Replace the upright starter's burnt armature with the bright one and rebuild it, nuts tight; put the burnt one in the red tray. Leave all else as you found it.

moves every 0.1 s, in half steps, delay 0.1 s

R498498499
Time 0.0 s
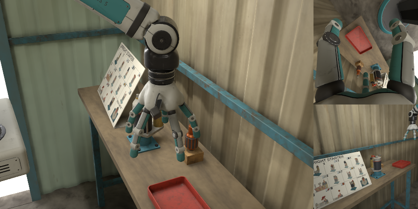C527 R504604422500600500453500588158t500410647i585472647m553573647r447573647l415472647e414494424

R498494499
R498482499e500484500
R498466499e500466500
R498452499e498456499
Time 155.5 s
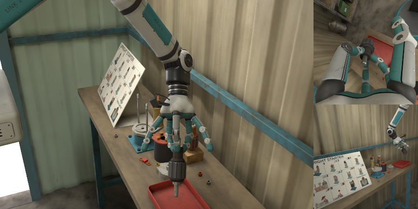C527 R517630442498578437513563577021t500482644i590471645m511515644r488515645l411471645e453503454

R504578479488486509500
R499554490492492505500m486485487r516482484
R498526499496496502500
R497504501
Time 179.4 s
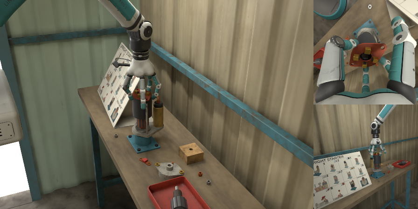C527 R487630536500600500591500540069t500459646i590471645m525535646r475536646l411471645e435501477

R498502496
R498504496
R499504497
R499502497
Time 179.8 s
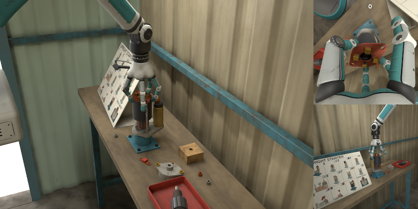C527 R487632536500600500591500540069t500459646i590471645m525535646r475536646l411471645e435502478

R499502497
R498504496
R499504497
R499502497
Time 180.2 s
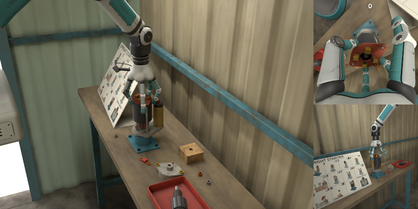C527 R487634536500600500591500540069t500459646i590471645m525535646r475536646l411471645e436504478

R499502497
R499502497
R498504496t500527489m484480491r514478490
R498504496
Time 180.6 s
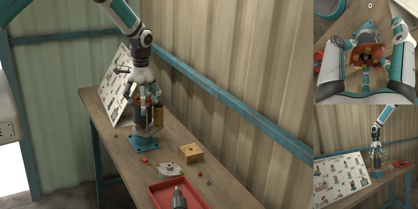C527 R487636536500600500591500540069t500459646i590471645m525535646r475536646l411471645e437505479

R499504497
R499502497
R499502497
R499502497
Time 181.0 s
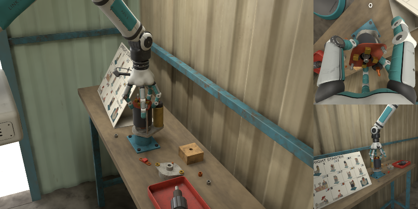C527 R487639536500600500591500540069t500459646i590471645m525535646r474535646l411471645e437506480

R499504497
R499504497
R498502496
R498502496
